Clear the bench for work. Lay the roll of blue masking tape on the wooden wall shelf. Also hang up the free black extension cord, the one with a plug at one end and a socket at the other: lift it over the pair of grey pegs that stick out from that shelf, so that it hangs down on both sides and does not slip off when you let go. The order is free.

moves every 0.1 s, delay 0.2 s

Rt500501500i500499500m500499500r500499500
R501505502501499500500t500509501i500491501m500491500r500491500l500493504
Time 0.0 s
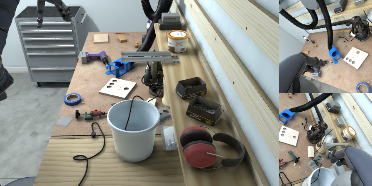C534 R410590510500600500568500573096t515488623i521606624m504606625r487607622l472604602e376596436 L364578577500600500432500427096t515512623i521394624m504394625r487393622l472396602e284571589

R503513504502498499500t500511501i500487501m500488500r500488500l500491505
R507524506503496498500t500515501i500486501m500488500r500488500l501491504 L500500500
R511535509505494497500t500513500i500488500m500488500r500488500l501490504
R513544512506493496500t500505500i500498500m500499500r500493500l500495502
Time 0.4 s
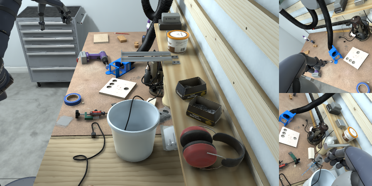C534 R412598512502600503565496576076t515501624i521591626m504594625r488594622l472595607e379601434 L363578577500600500432500427096t515512623i521394624m504394625r487393622l472396602e284571589

R514549513506492496500t501516500i500492500m500495500r500494500l500494502
R513548513506492496500t500502500i500500499m500499500
R511544513506493497500t500515499i500492500m500495500
R509540513505493497500t499495500i500501500m500496500
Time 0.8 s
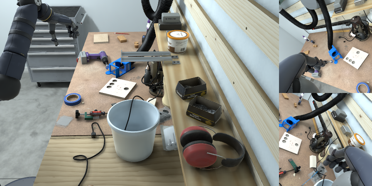C534 R418619518507599513555485582059t516512625i521585625m504589625r488587622l473588609e392622430 L364578576500600500432500427096t515512623i521394624m504394625r487393622l472396602e284571589

R506534513504494497500m500497500e550575538
R505529513503495497500t500492500e542567546
R505529512502496498500e523554535
R504533512503495499500e508550524
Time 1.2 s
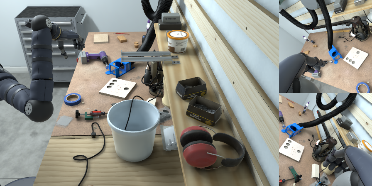C534 R421632523509597520548478585061t515509625i521585626m504586625r488586622l473588609e412653445 L364578576500600500432500427096t515512623i521394624m504394625r487393622l472396602e284571589

R502541515504494498500e498554518
R500548519504493497500e490557516
R499550522503493497500e485556517
R497549525503493498500
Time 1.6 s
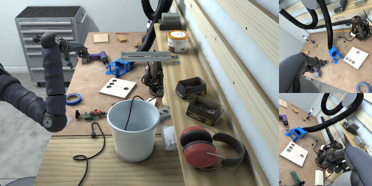C534 R422649531510596527539471587062t515508624i521585625m504586625r488586622l473588609e412677454 L363578577500600500432500427096t515512623i521394624m504394625r487393622l472396602e284571589

R494547527503493498500
R491546528502494498500
R488545529501494499500
R485543530501495499500
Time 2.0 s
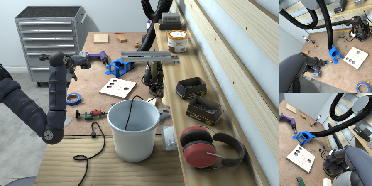C534 R419673544509594532528467590062t515508624i521585625m504586625r488586622l473588609e402698460 L364578577500600500432500427096t515512623i521394624m504394625r487393622l472396602e284571589

R483542531501495499500
R481541532501495499500e478524511
R479539533500496500500e480522514
R477537533499496500500e483519516
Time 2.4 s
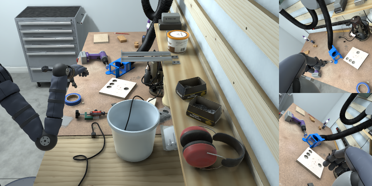C534 R412689556508594533522466591062t515508624i521585625m504586625r488586622l473588609e392709463 L364578576500600500432500427096t515512623i521394624m504394625r487393622l472396602e284571589

R476536533499496500500
R475536534499496500500
R475537534499496500500
R476537533499496500500
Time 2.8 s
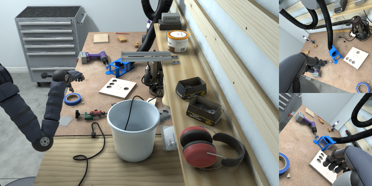C534 R401706571506595532516467593062t515508624i521585625m504586625r488586622l473588609e385717471 L363578577500600500432500427096t515512623i521394624m504394625r487393622l472396602e284571589

R476536533499496500500
R476536534499497500500e478515521
R476536534500497501500e478513522
R477535532499496501500e481510520
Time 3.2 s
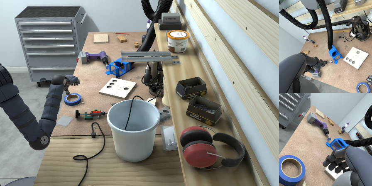C534 R389724587504595530510469595062t515508624i521585625m504586625r488586622l473588609e376723480 L364578577500600500432500427096t515512623i521394624m504394625r487393622l472396602e284571589

R479532529499496500500e484508519
R482526524500497500500e487506515
R488519517500498500500
R493511510
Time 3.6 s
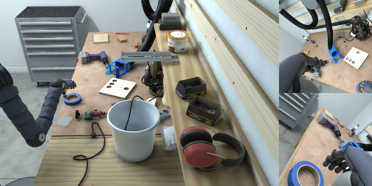C534 R381736598502596529506471595062t515508624i521585625m504586625r488586622l473588609e369727488 L363578577500600500432500427096t515512623i521394624m504394625r487393622l472396602e284571589

R497504504
hold
hold
R500506500t500506500i500493500m500492500r500493500l500493500
